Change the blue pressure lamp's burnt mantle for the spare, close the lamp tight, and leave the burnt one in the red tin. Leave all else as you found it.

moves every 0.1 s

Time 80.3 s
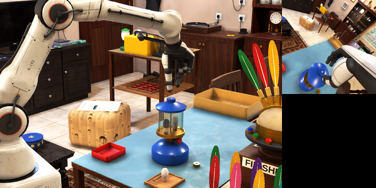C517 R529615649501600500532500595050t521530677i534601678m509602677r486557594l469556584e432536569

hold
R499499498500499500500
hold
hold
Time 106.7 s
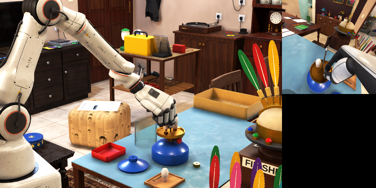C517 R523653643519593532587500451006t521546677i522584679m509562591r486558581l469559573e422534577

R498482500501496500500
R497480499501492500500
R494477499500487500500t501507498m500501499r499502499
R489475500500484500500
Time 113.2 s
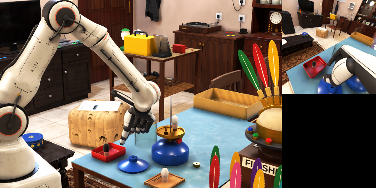C517 R484668640464593510525500597020t521537677i522596678m509561605r486558593l469556585e437539571

R531499458499510500500
R530499459499510500500
R530499459499509500500
R530499458499509500500
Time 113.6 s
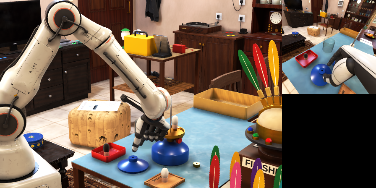C517 R498668622465592515539500592021t521537677i522596678m509562605r486557594l469556585e440538563

R530499458499510499500
R530500458499510499500
R530500459499510500500
R530501460499510500500
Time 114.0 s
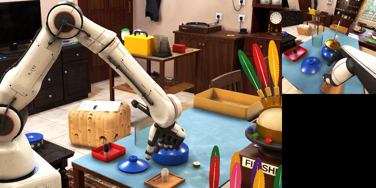C517 R512668604468592520553500585021t521537677i522596678m509562605r486557594l469556585e443540555

R530502460499511499500
R528506462499511499500
R524509465499510500500
R516512477500508500500
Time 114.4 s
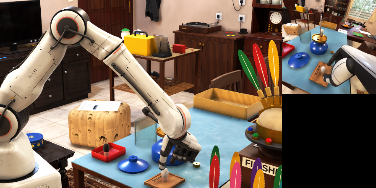C517 R524671588471592525566500575021t521537677i522596678m509562605r486557594l469556585e448543548

R508512488500506499500
R503508495
hold
hold
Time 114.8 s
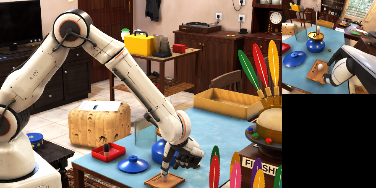C517 R525674586472592526569500572021t521537677i522596678m509562605r486557594l469556585e450545546

hold
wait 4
Rm499500500
R499499501
Ri501500500
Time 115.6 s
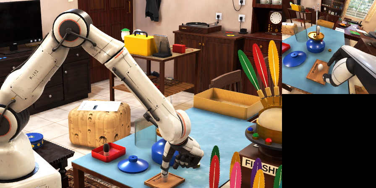C517 R525674587473593526569500572021t521537677i522596678m508562605r486557594l469556585e450544547

hold
hold
R499504506t500498500i500502500
R499509512
R497515516
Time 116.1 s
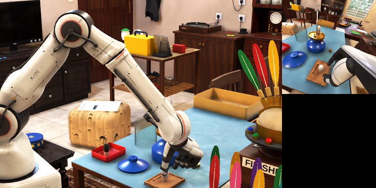C517 R525676589472593526569500573023t521535677i523597678m508562605r486557594l469556585e451545548

R495518516
R493518514
R492514509
R491511507
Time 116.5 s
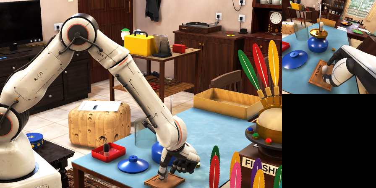C517 R523684595472592526569500573023t521535677i523598678m508562605r486557594l469556585e454548551

R493509505
R496505502
hold
hold
R499499500
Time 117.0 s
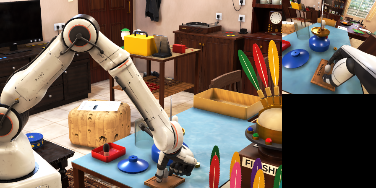C517 R521686597473593526569500572023t521535677i523598678m508562605r486557594l469556585e455549551

R499501500
R499502500i499500500
R499502500
R499502500
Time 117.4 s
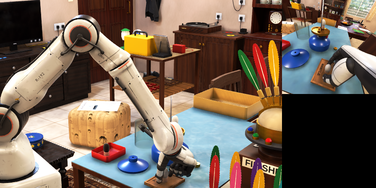C517 R521687597473593526569500572023t521535677i523598678m508562605r486557594l469556585e456549551

R499502500
R499499500
hold
hold
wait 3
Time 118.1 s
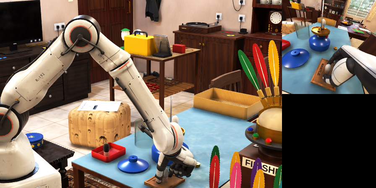C517 R521687597473593526569500572023t522535677i523598678m508562605r486557594l469556585e456549551

hold
R499498499
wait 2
Rm499500500
hold
Rt499503500i500497500
Rt500505500i501495500
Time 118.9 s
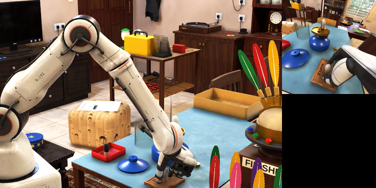C517 R521687597473593526569500572022t521536677i523597678m507562605r486557594l469556585e456549551

Rt500505500
Rt500504500i500495500
Rt500504500i500495500
Rt500504500i501495500
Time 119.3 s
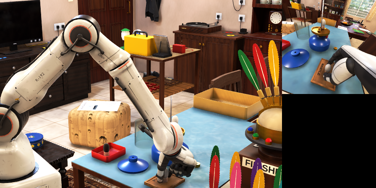C517 R521687597473593526569500572013t521542677i524591679m507562605r486557594l469556585e456549551

Rt500504500i501494500m499500500
Rt500504500i501494500
Rt500504500i501494500
Rt500501500i500497499
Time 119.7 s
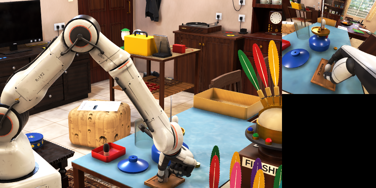C517 R521687597473593526569500572007t522545677i526586679m506562605r486557594l469556585e456549551

Rt500505498i499494497m501500497r500501497l501500498
Rt500507498m501500495r500500496l501501496
R499499500t500508498i499494498m501500495r500500496
R499495500m501500495r500500496l501501496
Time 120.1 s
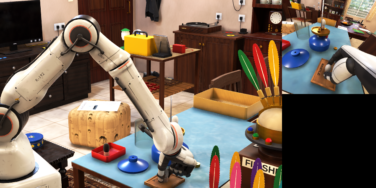C517 R521687597473593526569500572007t521545677i524585678m507562601r486557591l470556582e456549551

R499491500m501500496r500500496l501501497
R500488500m501500496r500501496l500501497
R500484500499501500500i500494498m501500496r500501496l500500497
R499474504499504500500m501500496r500501496l500501497
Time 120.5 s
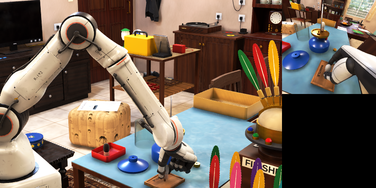C517 R521682597473593526569500572007t521546677i523585678m509562595r486558585l470558577e453546551

R499464509500507500500
R499456514500509500500i500494499m500501497r499502498l500501498
R500450519500511500500
R500449521500511500500
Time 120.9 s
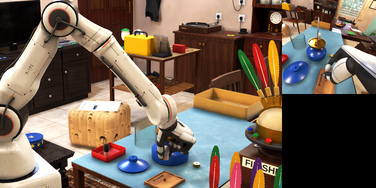C517 R522664603477593529579500562007t521546677i522585678m509563591r486559582l469559574e438536554

R500449523500511500500
R500451523500511500500
R500449524500511500500
R499450523500511500500
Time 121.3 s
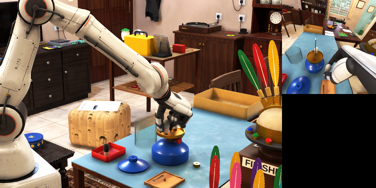C517 R522645612482593533587500549007t521546677i522585678m509563591r485559582l469559574e421529555

R500450524500512500500
R500449524500512500500
R500450524500511500500t499507498i501493498r500501499
R500450524500511500500
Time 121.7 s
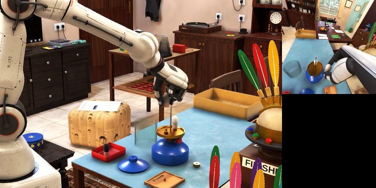C517 R522620624489593535595500530007t521546677i522585678m509563591r486560582l469559574e408526555

R500451524500512500500
R500452524500513500500
R500454525500514500500
R500468524500515501500
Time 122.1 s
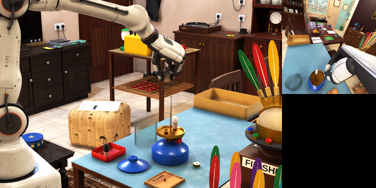C517 R523599635496593537599500511007t520546676i522585678m509563591r486560581l469559574e403525555

R500485521500516501500
R499509516500516500500
R499529511500516499500
R498545506500515500500
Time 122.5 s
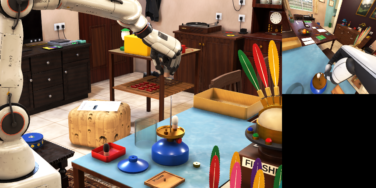C517 R523601643505593537599500486007t520546676i522585678m509563591r486560581l469559574e405526558

R498553502500513500500
R498556500500512500500
R498555499500512500500
R498554499500512499500
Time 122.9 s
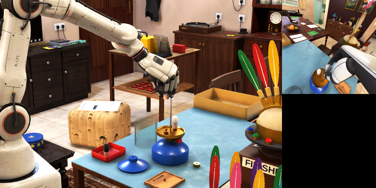C517 R523625644511593535595501468007t520546676i522585678m509563591r486560581l469559574e411528565

R498554499500512499500
R499550499500511500500
R499543499500509500500
R499530499500506500500
